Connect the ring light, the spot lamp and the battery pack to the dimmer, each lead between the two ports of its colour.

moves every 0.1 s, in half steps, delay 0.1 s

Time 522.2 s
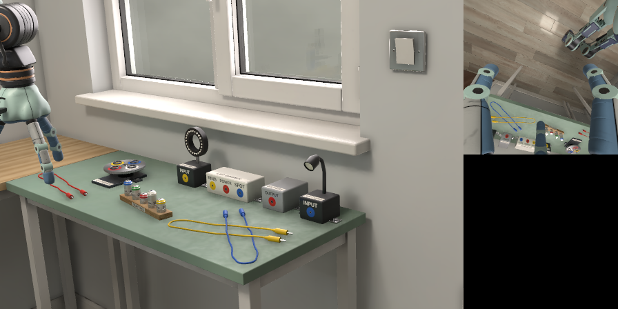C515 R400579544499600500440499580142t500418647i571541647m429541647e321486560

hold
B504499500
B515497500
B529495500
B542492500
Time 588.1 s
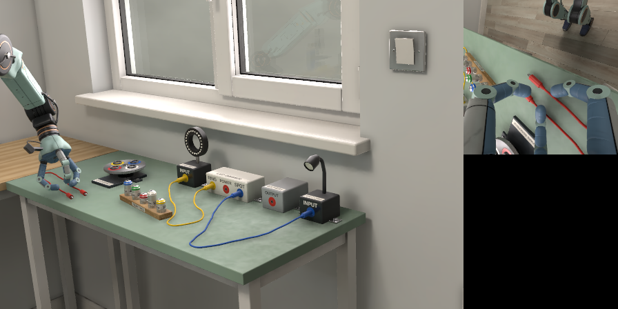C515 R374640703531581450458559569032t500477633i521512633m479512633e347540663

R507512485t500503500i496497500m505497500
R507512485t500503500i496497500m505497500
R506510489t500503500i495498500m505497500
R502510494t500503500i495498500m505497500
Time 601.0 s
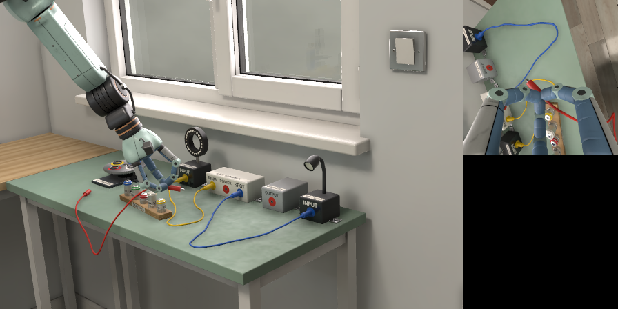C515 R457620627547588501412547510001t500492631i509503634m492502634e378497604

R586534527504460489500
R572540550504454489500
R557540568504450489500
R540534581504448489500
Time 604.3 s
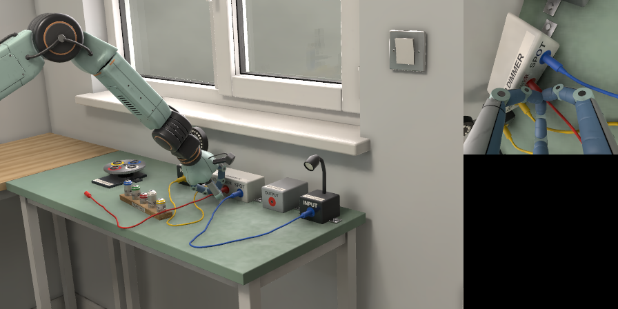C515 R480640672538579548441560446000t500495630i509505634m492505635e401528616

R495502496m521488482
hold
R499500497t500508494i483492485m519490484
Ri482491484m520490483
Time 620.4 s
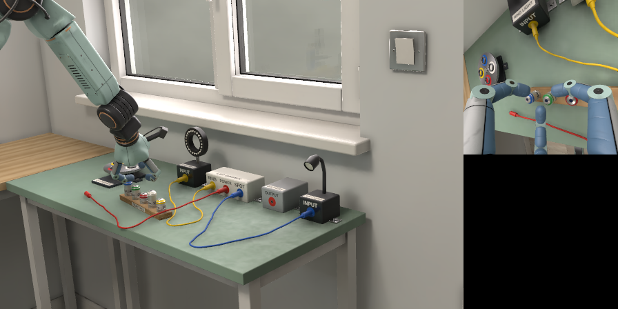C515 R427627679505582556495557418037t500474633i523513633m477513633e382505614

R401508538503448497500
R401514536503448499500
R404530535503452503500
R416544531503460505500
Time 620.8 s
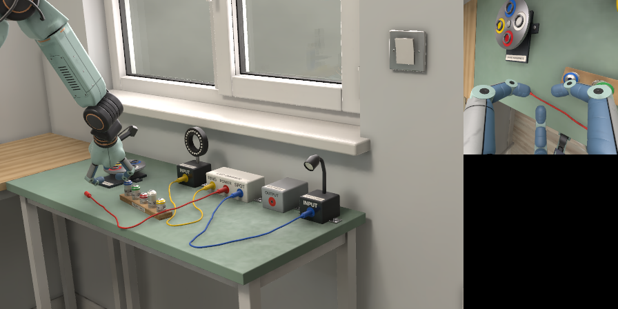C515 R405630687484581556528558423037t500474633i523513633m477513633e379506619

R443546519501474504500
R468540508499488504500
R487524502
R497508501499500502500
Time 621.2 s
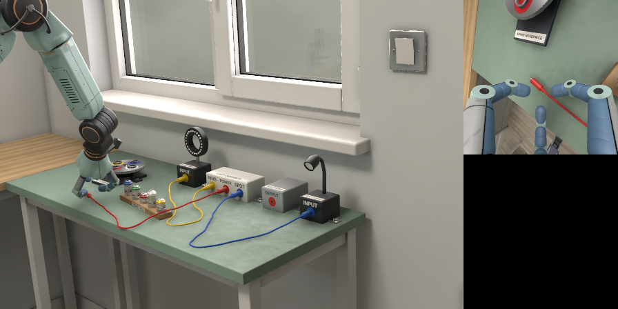C515 R393639691473581552538559429037t500474633i523513633m477513633e380512627

hold
hold
R499504502t500506500i496497500m504497500
R496506505
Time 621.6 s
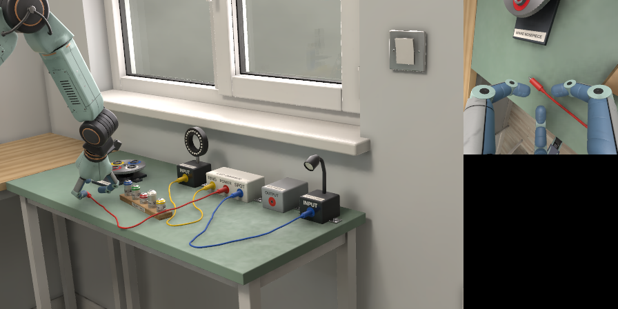C515 R393639691473581552538559429037t500474633i523513633m477513633e381513627

R494510511i496497500m504497500
R494512513t500503500i495498500m505498500
R494512513t500503500i495498500m505498500
R495512509t500503500i495498500m505498500
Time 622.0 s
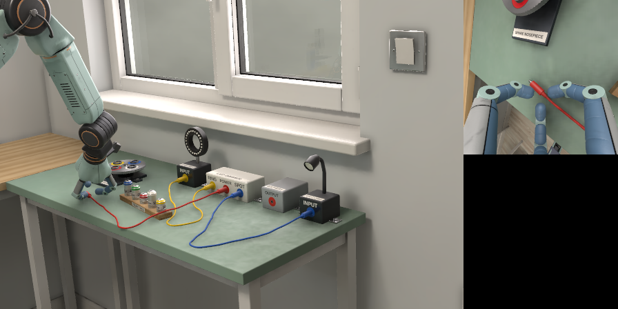C515 R392641694473581552538559429024t500480633i517510633m483510633e381515629

R496512505t500503500i496497500m504497500
R499512502t500504500i496497500m504497500
R500510500t500504500i496497500m505497500
R500506500t500504500i495497500m505498500
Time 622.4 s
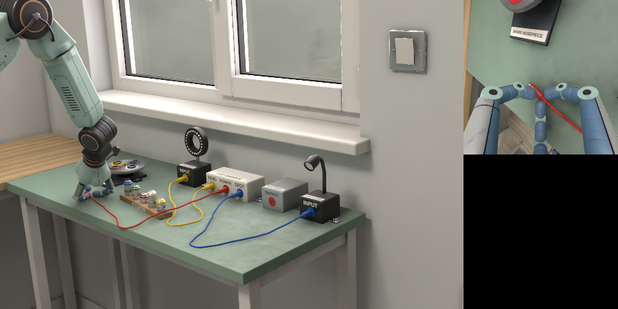C515 R391644695473581552538559429013t500484633i512507633m488506633e381517631

R500506500t500504500i495498500m505498500
Rt500499500i495498500m501501500
Rt500503498i495498496m505499496
Rt500505497i494497495m507498495
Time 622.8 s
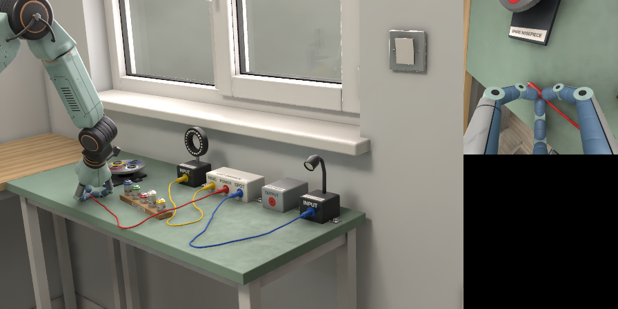C515 R392644694473581552538559429008t500486633i509504634m490504633e382517631

Rm507498496
Ri494498496
R500502500i493497495m508497495
R500496500t500502500
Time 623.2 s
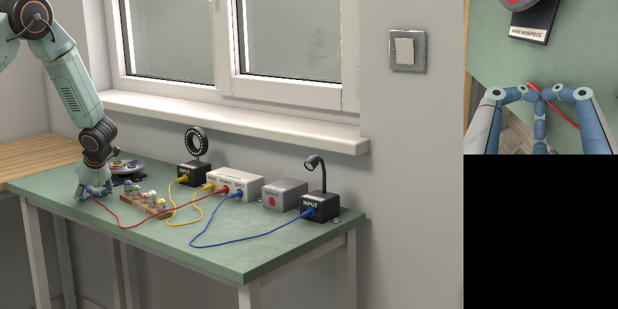C515 R391644694473581552538559429004t500490630i509504633m490504633e382517631

R500488500t500502500i492496494m509497494
R502474494t500502500i491497494m510497494
R509460486500502500500t500503499i490496493m510496493
R520444471501508498500i489496492m511496492
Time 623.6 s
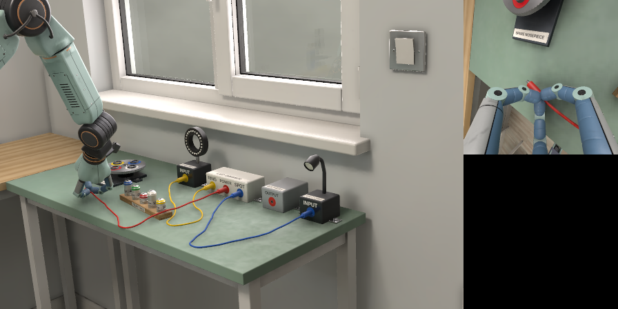C515 R392640694473581552538559429002t500492630i509503633m491503633e381515630

R530432455501516496500t500504499i488496492m512495492
R539428439501524496500
R546430431501530496500t500504498i487495491m512495491
R552438427499532497500t500505496i486494489m514494489
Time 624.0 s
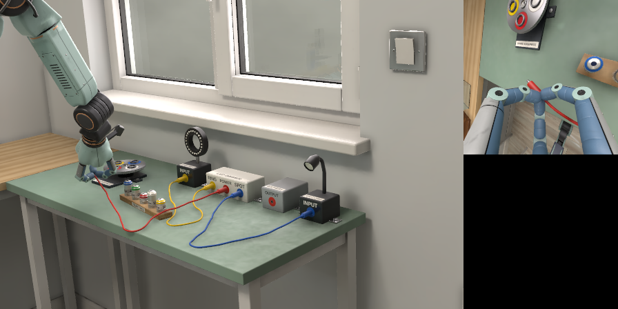C515 R399625683483581557528559424002t500492630i509503633m491503633e376503618

R555446424496536499500t500506497
R558454420496538499500
R561458419499538497500
R565464419499540497500
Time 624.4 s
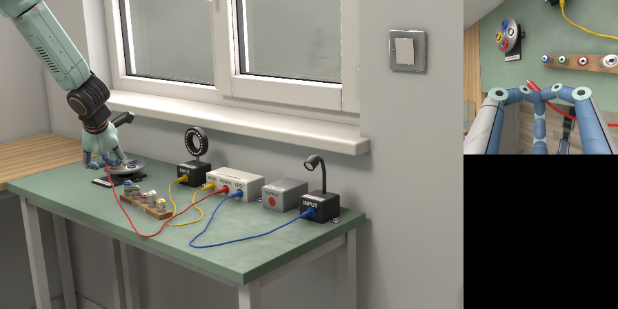C515 R412614665500581558507558419001t500493630i509503634m491503633e369493605

R569470420498540499500
R576478424498540499500
R581488430498538499500
R588498433497536501500
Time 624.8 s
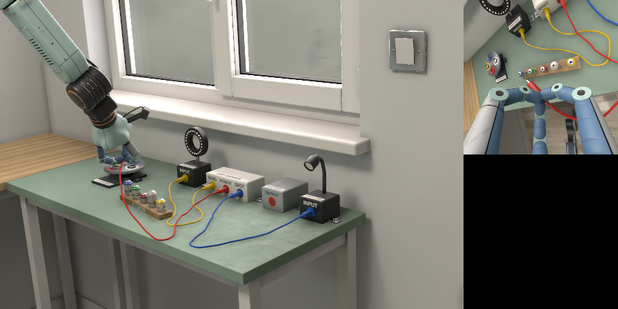C515 R430607646520582554480558421001t500493630i509503634m491503633e366489595

R591508438499536502500
R592516445499534502500
R596522452499532502500
R600528460501528503500
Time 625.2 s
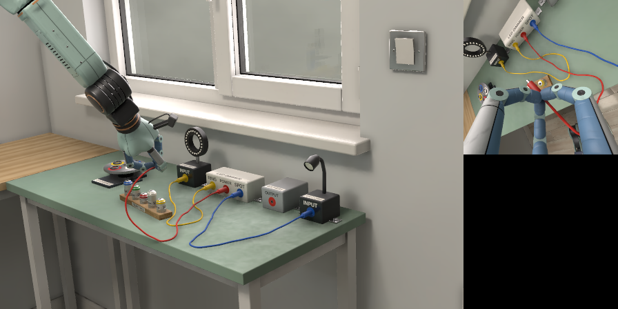C515 R448610634530582548461557427001t500493630i509503634m491503633e373491594

R602534467502526501500
R602540479503524499500
R599544493504522499500
R599550508504518499500
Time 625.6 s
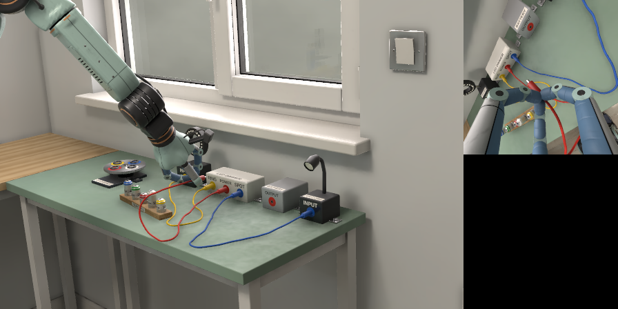C515 R471618627537582544448557437001t500493630i509503634m491503633e387501594

R597554520505514497500
R591554531506512496500
R589556536506508494500
R580554539504504493500
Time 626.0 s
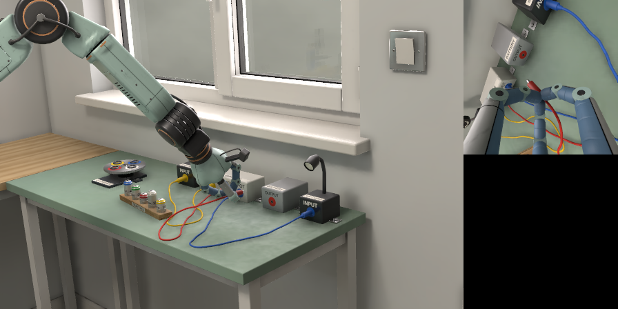C515 R492629631542580543442560445001t500493630i509503634m491503633e402516596

R565550539503500492500
R540538530
R517528518
R505514510
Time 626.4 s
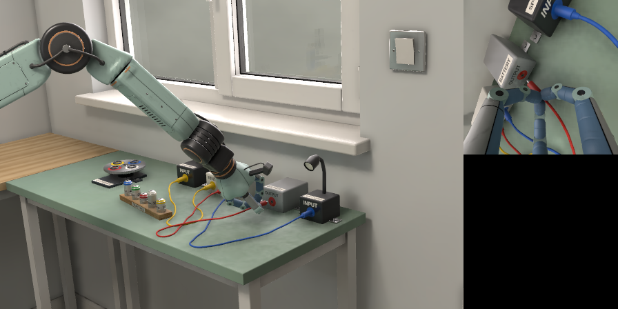C515 R504639637545578543444563446001t500493630i509503634m491503633e411532599

hold
R499502502
hold
hold
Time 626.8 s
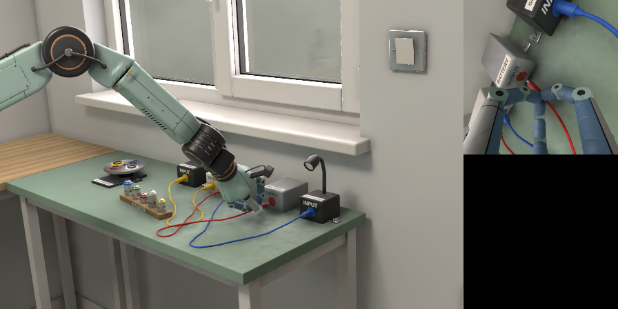C515 R504640638546578544444563446001t500493630i509503634m491503633e411534599

hold
hold
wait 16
R503500505503500499500t500507496i484493487m516493487
R508498509503500497500t500508494i482492485m518492485
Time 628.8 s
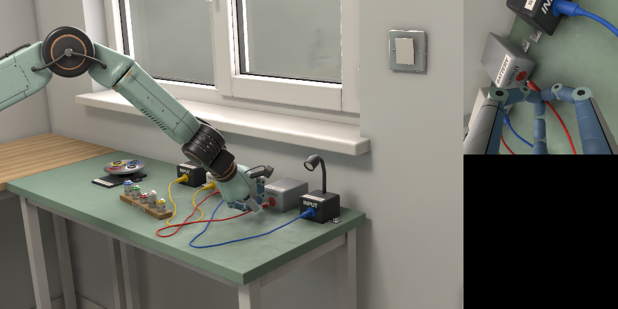C515 R504640638546577544444563447001t500493630i509503634m491503633e411534600

R509498511503498497500m518491485
R509500511
R508500509
R506500506
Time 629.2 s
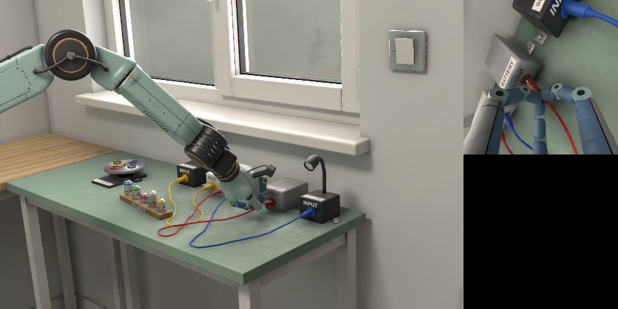C515 R506640640547576546446565447001t500493630i509503634m491503634e412536600

R505500504
R507498504
R509498510
R513500513
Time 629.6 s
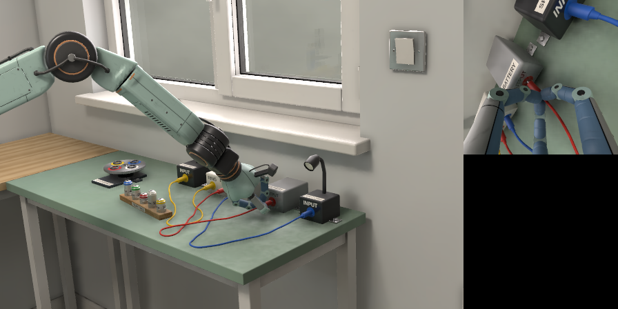C515 R507640641547576546446565447001t500494630i509503634m492503634e412537600

R515500513
R514500515
Ri481491484
hold
